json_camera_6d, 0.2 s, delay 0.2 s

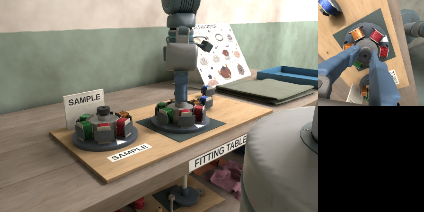R 60 -24 732, 3 95 30, -3 30 -95, 29. Camera 292, -1 -95 -31
{"arm": {"position": [0.060, -0.024, 0.732], "rotation": [0.999, -0.020, -0.039, -0.031, 0.297, -0.954], "gripper": 0.029}}

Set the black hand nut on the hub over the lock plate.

{"arm": {"position": [0.046, -0.022, 0.739], "rotation": [0.545, 0.232, -0.806, -0.838, 0.177, -0.516], "gripper": 0.021}}
